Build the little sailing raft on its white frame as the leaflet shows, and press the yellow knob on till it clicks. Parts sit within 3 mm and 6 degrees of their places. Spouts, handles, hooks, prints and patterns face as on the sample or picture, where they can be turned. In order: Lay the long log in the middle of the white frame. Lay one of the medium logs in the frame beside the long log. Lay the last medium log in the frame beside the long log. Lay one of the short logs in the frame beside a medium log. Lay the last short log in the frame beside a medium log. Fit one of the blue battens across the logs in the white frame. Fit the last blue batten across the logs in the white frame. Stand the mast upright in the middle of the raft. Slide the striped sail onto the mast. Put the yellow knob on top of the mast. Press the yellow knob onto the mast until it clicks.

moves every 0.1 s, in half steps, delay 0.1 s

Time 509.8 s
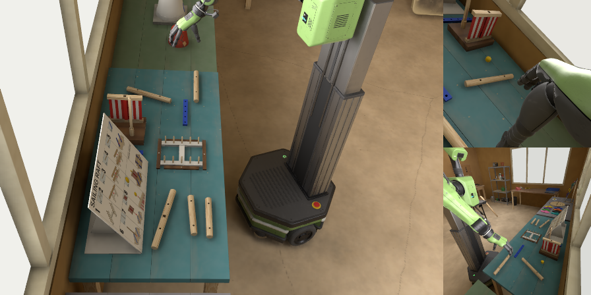C547 R486813705500600500408500461096t515488623i521606624m504606625r487607622e530702744

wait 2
Ri501500500r500489501
Ri502500500m501500500r500458494
Rm502500500r502437467
Rm502500500r503451448
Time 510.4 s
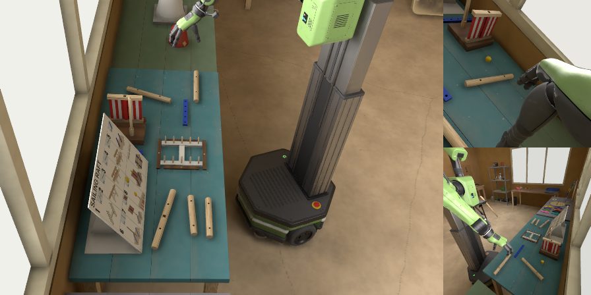C547 R486813705500600500408500461096t515488623i523605624m505606625r487575619e530702744

Ri501500500r502480459
Rr501497481
Rr500499493
Rr500500495
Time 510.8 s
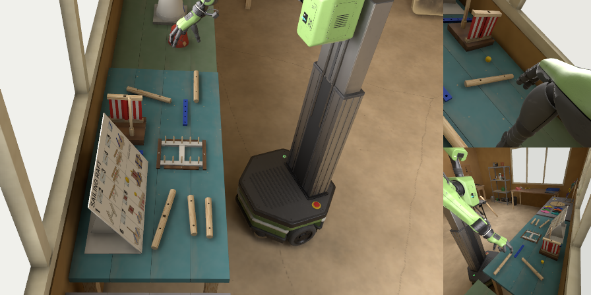C547 R486813705500600500408500461096t515488623i524605624m506606625r490540571e530702744

Rr500501496 B500500502
B502500507
B503500514
B505500521
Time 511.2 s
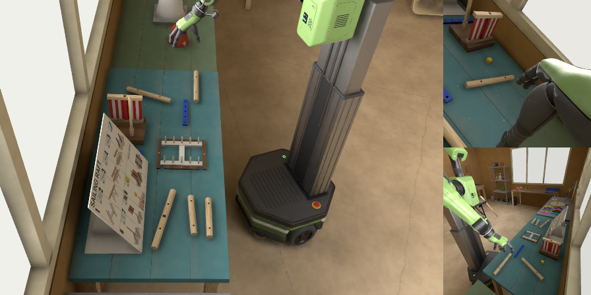C547 R485813703500600500408500460096t515488623i524605624m506606625r490540566e529702743

R497500496 B506500527
B508500534
B509500540
B510500546
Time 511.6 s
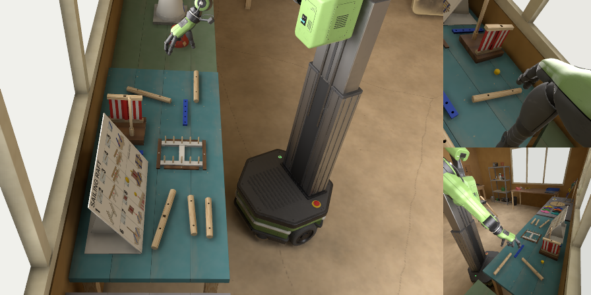C547 R480813688500600500412500452096t515488623i524605624m506606625r490540566e521701734

B512501551
R502500498 B513501557
B514501561
B515501565
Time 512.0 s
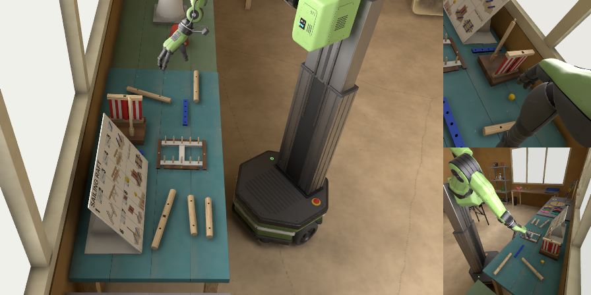C547 R475813661500600500421500439096t515488623i524605624m506606625r490540566e509701713

B516501569
B517501573
B518501577
R501500496 B518501580
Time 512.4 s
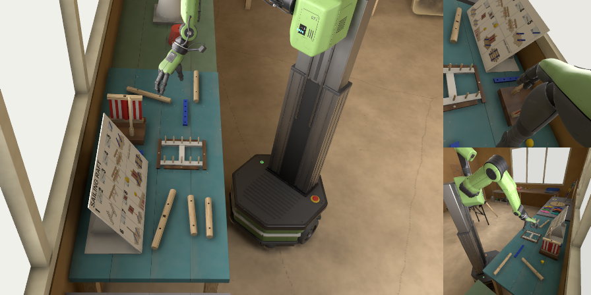C547 R475813624500600500436500423096t515488623i524605624m506606625r490540566e497701684

B518502582
B519502583
B519502582
R500498500 B519502582
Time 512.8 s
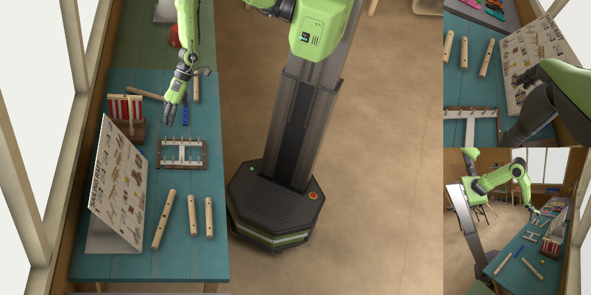C547 R485813582500600500457500410096t515488623i524605624m506606625r490540566e492701645

B519502583
B519502583
B519502581
B519502579
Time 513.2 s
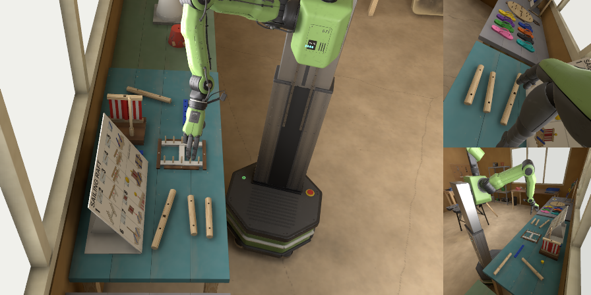C547 R506813544500600500481500402096t515488623i524605624m506606625r490540566e496701606

B518502577
B517502574
B516502571
B515501567
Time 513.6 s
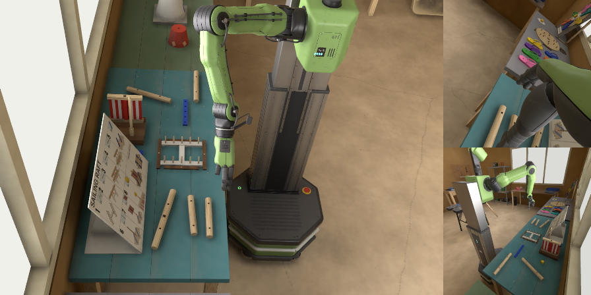C547 R533813514500600500505500400096t515488623i524605624m506606625r490540566e509701572

R500500502 B514501563
B513501559
B513501555
B511501549
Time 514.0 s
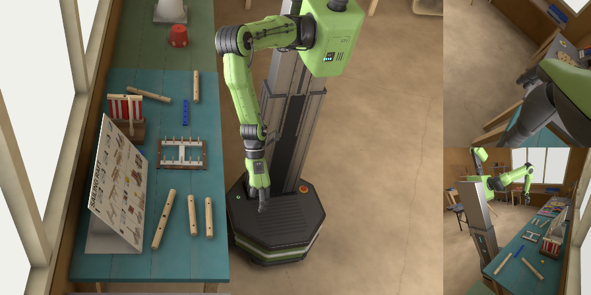C547 R559813495500600500524500403096t515488623i524605624m506606625r490540566e526701547

B510501543
R498498502 B508501537
B507501531
B505501524
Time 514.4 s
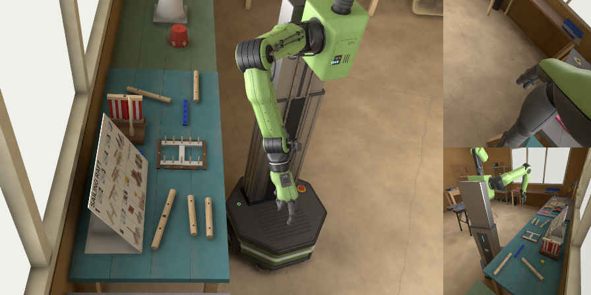C547 R580813484500600500537500407096t515488623i524605624m506606625r490540566e542701529

B504501518
R498500502 B502501511
hold
hold
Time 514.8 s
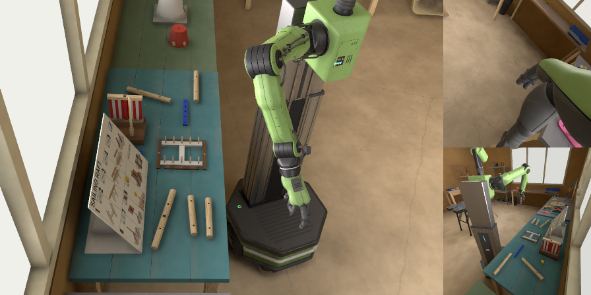C547 R585813482500600500540500408096t515488623i524605624m506606625r490540566e545701526

hold
hold
hold
R494494489496504499500t500504501i500493501m500496500 B500500500
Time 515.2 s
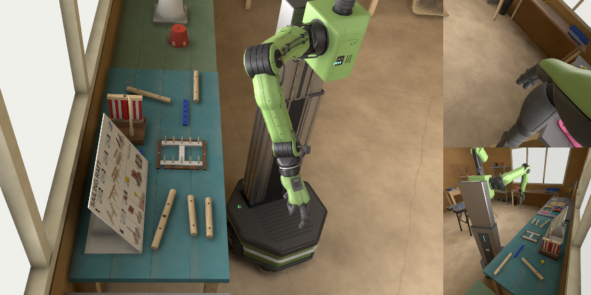C547 R585813483500600500540500408096t515488623i524605624m506606625r490540566e545702526

R484486474490508499500t500512501i500485501m500488500
R467474454484512498500i500486500m500488500
R453464440477518497500t500513500i500489500m500488500
R444458433475522495500t500512500i500488500m500488500
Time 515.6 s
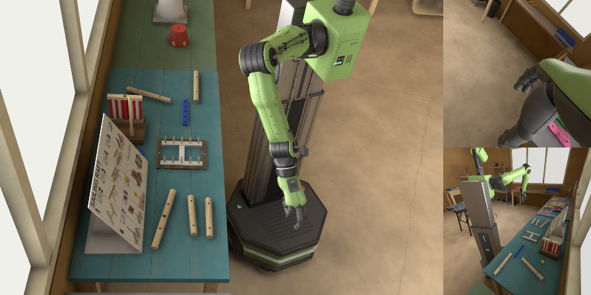C547 R580809475501600491533491406078t515499624i524590625m506594625r490540566e542702528

R436454432473524496500t500513500i500487500m500488500
R430452437473524498500t500513500i500488500m500488500
R427454442473526498500t500511500i500495500m500488500
R422454449475526497500t500509500i500495500m500495500
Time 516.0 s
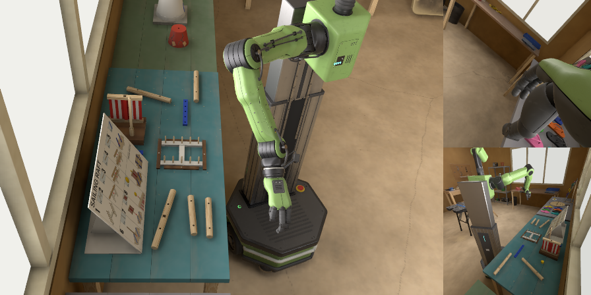C547 R564798458500595469513469406044t515517624i524574625m506577625r490540566e530705535

R417454453475528497500t500502500m500495500
R411458460475530497500t500503500m500497500
R411460468477530497500t500504499i500497499m500496499
R407464475479530497500t501517496i499491498m500491497r500500498
